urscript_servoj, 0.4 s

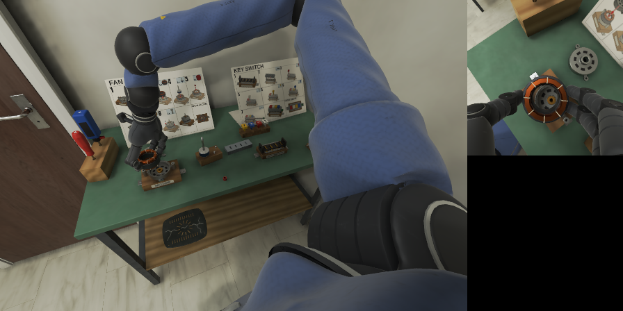R joints 116 41 -108 127 -67 0 -125, 672 -108 122, 26 17 -95, 53 -85 -1, 69, tips 0 -47 176, 15 45 178, -15 45 178. Torso joints 570. Base. Camera 121 -57 570, 57 -45 -69, -62 -79 0
servoj([2.0278, 0.7070, -1.8855, 2.2229, -1.1662, 0.0083, -2.1806])
rq_move(140)
set_thumb([0.000, -0.047, 0.176])
set_index([0.015, 0.045, 0.178])
set_middle([-0.015, 0.045, 0.178])
set_torso([0.570])
set_base([0.000, 0.000, 0.0000])

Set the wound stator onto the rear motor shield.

servoj([2.0017, 0.7444, -1.9113, 2.2445, -1.1583, -0.0446, -2.1931])
rq_move(165)
set_thumb([0.000, -0.026, 0.172])
set_index([0.015, 0.028, 0.176])
set_middle([-0.015, 0.027, 0.175])
set_base([0.000, 0.000, -0.0004])
